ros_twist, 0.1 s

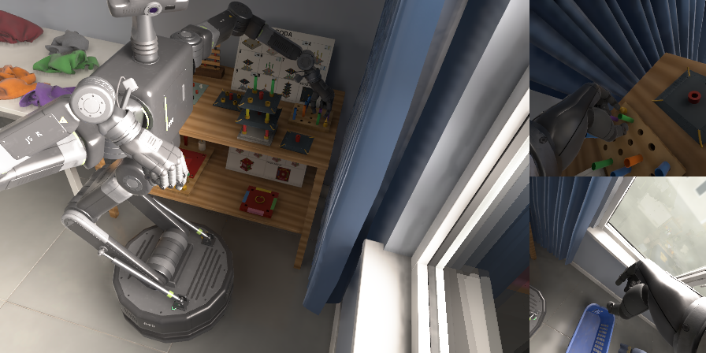R 207 -335 1161, 1 0 -100, 100 8 1, 23, tips 15 20 125, 15 73 125, 7 44 74, -10 40 66, -22 39 59. L 470 509 839, 0 0 -100, -96 28 0, 18, tips 15 -24 125, 15 -71 125, 7 -44 74, -10 -40 66, -21 -39 60. Base. Camera 500 -852 1757, -12 70 -70, 97 24 8

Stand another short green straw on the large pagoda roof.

right_twist: {linear: {x: 0.000, y: 0.000, z: 0.000}, angular: {x: 0.00, y: 0.00, z: 0.00}}
right_gripper: {position: 0.023}
right_thumb: {thumb_x: 0.000, thumb_y: 0.000, thumb_z: 0.000}
right_index: {index_x: 0.000, index_y: 0.000, index_z: 0.000}
right_middle: {middle_x: 0.000, middle_y: 0.000, middle_z: 0.000}
right_ring: {ring_x: 0.000, ring_y: 0.000, ring_z: 0.000}
right_little: {little_x: 0.000, little_y: 0.000, little_z: 0.000}
left_twist: {linear: {x: 0.000, y: -0.003, z: -0.023}, angular: {x: 0.00, y: 0.00, z: 0.00}}
left_gripper: {position: 0.013}
left_thumb: {thumb_x: -0.003, thumb_y: -0.021, thumb_z: 0.000}
left_index: {index_x: 0.001, index_y: 0.024, index_z: 0.000}
left_middle: {middle_x: 0.000, middle_y: 0.000, middle_z: 0.000}
left_ring: {ring_x: 0.000, ring_y: 0.000, ring_z: 0.000}
left_little: {little_x: 0.000, little_y: 0.000, little_z: 0.000}
cmd_vel: {linear: {x: 0.000, y: 0.000}, angular: {z: 0.00}}
